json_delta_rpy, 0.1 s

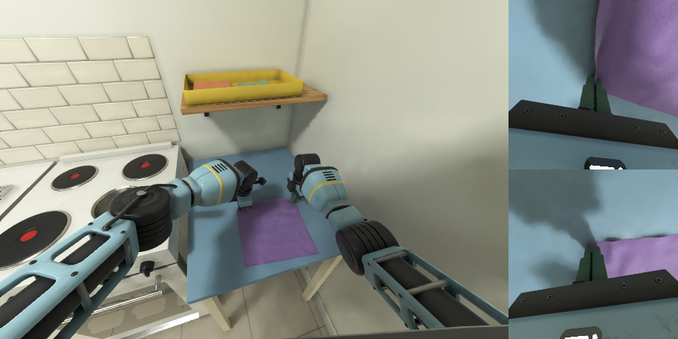R 625 -201 824, 2 8 -100, -97 -24 -4, 2. L 594 29 823, 8 9 -99, -97 -22 -10, 2. Base. Head -3 40. Camera 149 -4 1408, 76 -4 -64, -5 -100 0

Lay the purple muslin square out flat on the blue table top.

{"right": {"position": {"x": 1.5, "y": -0.8, "z": -0.8}, "rotation": {"roll": 0.1, "pitch": 1.0, "yaw": 0.0}, "grip": 0.00}, "left": {"position": {"x": 0.5, "y": 0.5, "z": -0.9}, "rotation": {"roll": -0.1, "pitch": 0.8, "yaw": 0.0}, "grip": 0.01}}
